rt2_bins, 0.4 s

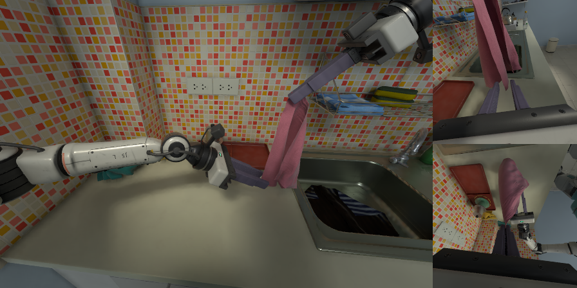R 539 -136 359, 15 66 -73, -98 21 0, 2. L 502 -85 129, 19 -85 -50, -97 -22 1, 32. Base. Head 6 31. Camera 159 9 452, 85 9 -52, 10 -99 0

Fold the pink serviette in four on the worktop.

0 128 128 128 128 128 128 249 129 124 126 128 128 128 192 128 128 128 128 128
